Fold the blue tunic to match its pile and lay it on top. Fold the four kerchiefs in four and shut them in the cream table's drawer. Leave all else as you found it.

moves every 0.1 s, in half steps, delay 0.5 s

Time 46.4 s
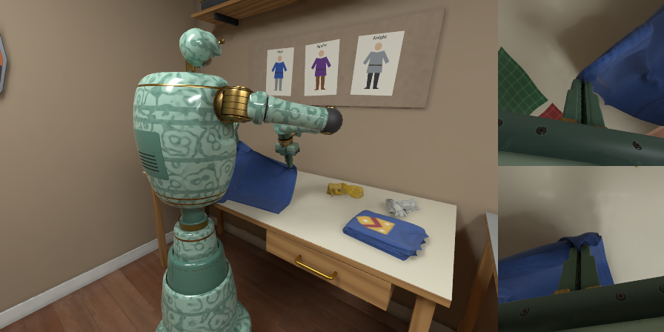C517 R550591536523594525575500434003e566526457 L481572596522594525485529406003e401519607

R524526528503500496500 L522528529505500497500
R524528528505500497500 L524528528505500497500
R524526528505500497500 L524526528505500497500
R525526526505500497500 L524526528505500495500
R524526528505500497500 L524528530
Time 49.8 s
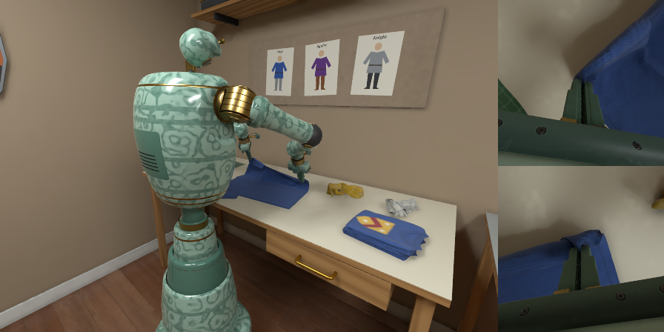C517 R571619560526592529577499436003e556542477 L499603615524593528487531406003e414538600

R490508488491498505500 L480524471491498507500
R490508488491498505500 L480524471491498507500
R490510488493498507500 L480524471489498509500
R491510489493498505500 L482526473489498509500
R493510491493498505500 L484528473491498507500
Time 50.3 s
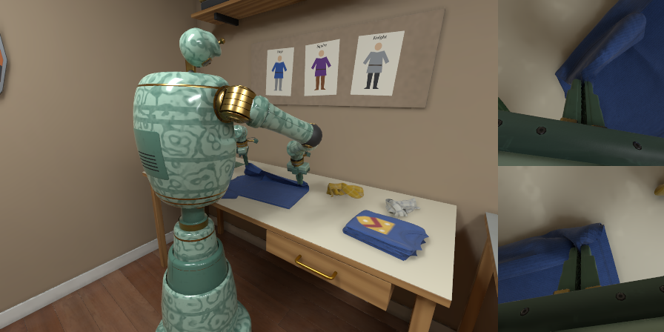C517 R568621556520595523578499438003e556542477 L493610606516597519487521403003e413541600

R491512491493498505500 L483528475491498507500
R493512491495500503500 L485530480491498507500
R493512491495500503500 L485532480491498507500
R493512493495498505500 L485532480493498507500
R493510493495498505500 L487530480493500507500
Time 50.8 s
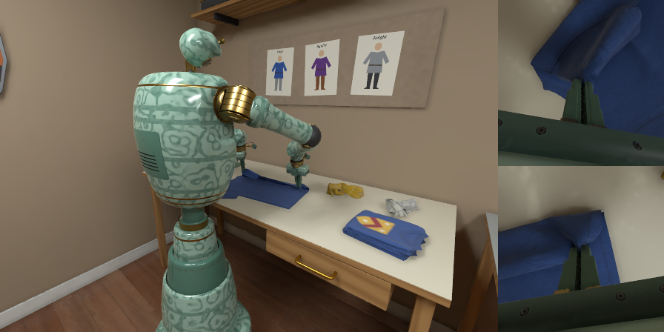C517 R565624554515597517579498439003e555542478 L488617600510599511488512401003e413543599

R495508493495498503500 L488526482493500505500
R497506495 L491518489495498503500
R498504498498500500500 L495508495
hold
hold
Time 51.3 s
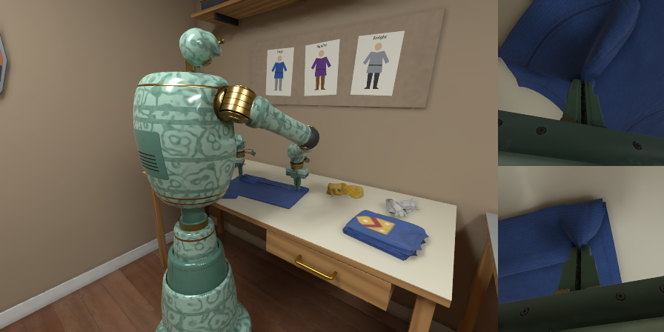C517 R564628552510599512580499440003e554544479 L484625594503600503489504401003e413547597

hold
R500500498500500500510 L499500496500500500510
R503500494500500500515 L499500492500500502515
R505500495 L499502490
R505500495500500500509 L499500492498502500509
R505500495 L497500492
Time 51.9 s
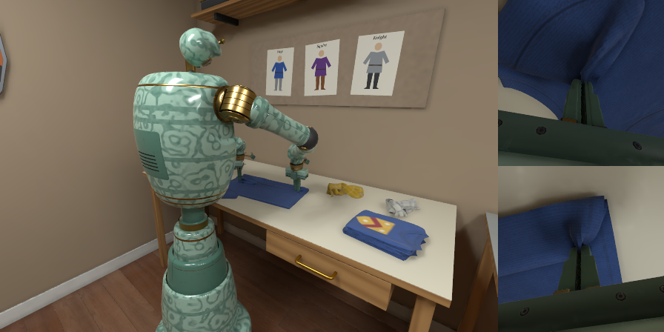C517 R563629551509599510580499440003e553545480 L483629592501600501489501401003e414549595

R505500495502500500509 L497500492500500500509
R505500495 L499502492
R503500494 L499502492
R503500496 L499500494
hold
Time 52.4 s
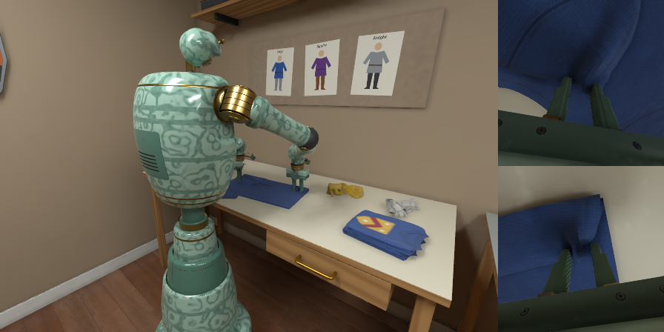C517 R564629550509599510580499440027e553545479 L483629590500600500489500401027e414549595

hold
hold
R498488498498496500500 L500488498500502502500
R496476497496494501500 L498476498500504502500
R497464495495492503500 L499464496500504500500
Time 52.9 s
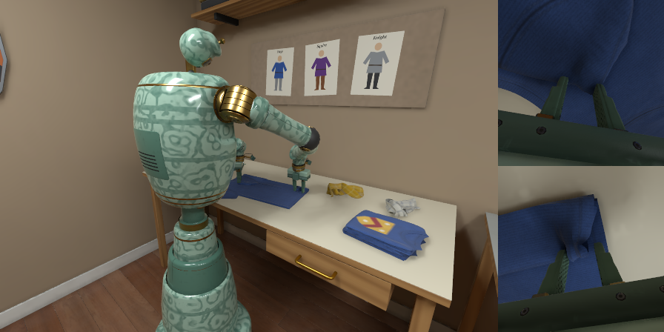C517 R565630549509599511580499440036e554545477 L482629588500600500489500401036e414550595

R497454494495490503500 L497456494500506500500
R497450492494490503500 L499450494500508500500
R497452492494490503500e515468496 L499452494500508500500
R497460495495492503500 L499462494
R499472496496494501500 L499472496498504500500e501480510
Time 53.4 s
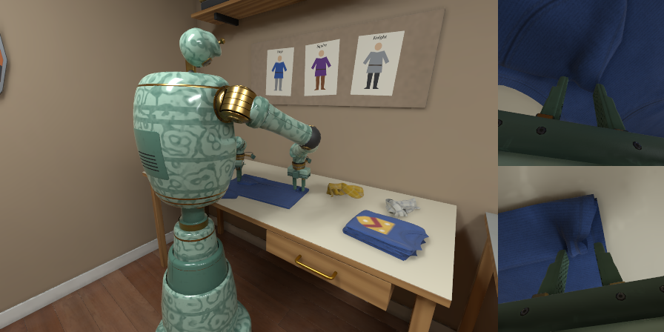C517 R565625548508599509583499444036e555543477 L482625588500600500486500401036e414548596

R500484498 L499484496
hold
hold
hold
hold
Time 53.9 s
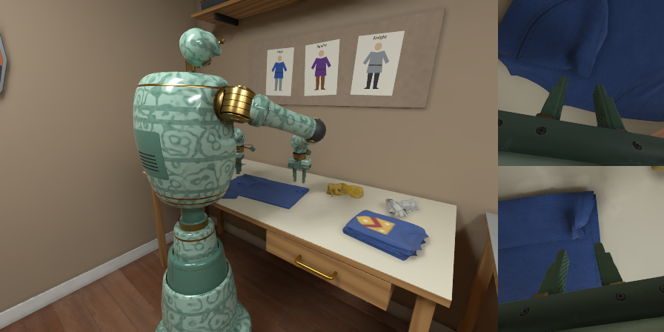C517 R564614547505600505587498451036e559536475 L482614586500600500481500402036e413541600

L500500500
hold
L500500498
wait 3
R497508504500504502494
R497520508497508504486
R498534516495512505500
R497544520495514505497
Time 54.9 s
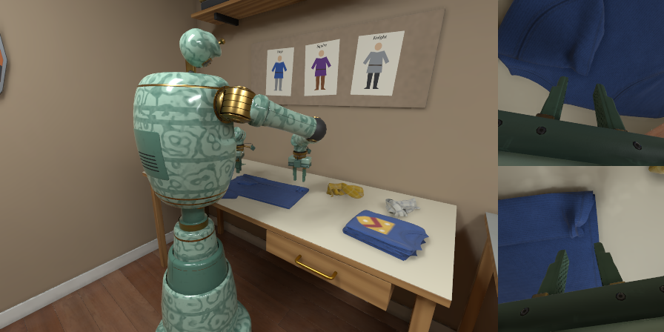C517 R564613547505600505587498451036e559536476 L482613586500600499480499402036e413541600

R496546516497512504500
R497546508498508502500
R499538504
R500528502500502500500
R498514500
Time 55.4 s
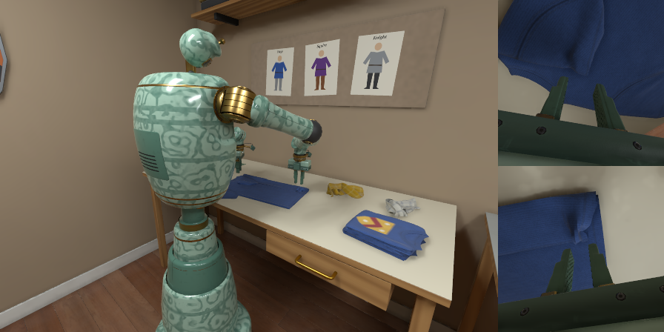C517 R564619549501600502584500445019e556538480 L482613586500600499480499402036e413541600

hold
hold
hold
hold
R500500500
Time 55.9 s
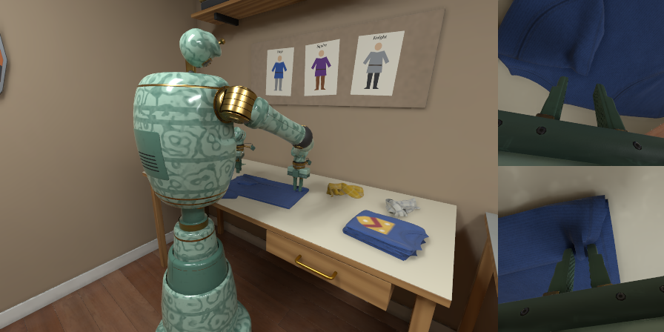C517 R563630551500600500580500441019e549545487 L482613586500600499480499402036e413541600

hold
R500502500
R500502500
R500502498
R500502498
R500504498500500500504
hold
R500502498500500500505
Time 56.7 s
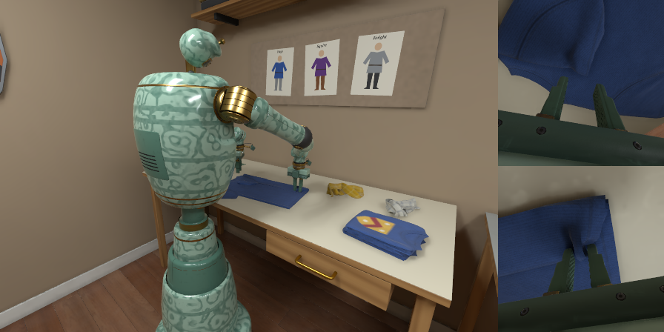C517 R563630551500600500580500441019e549545487 L482613586500600499480499402036e413541600

R503502496
R503502494500500500504
R503502494
R503502496500500500504
R505502495
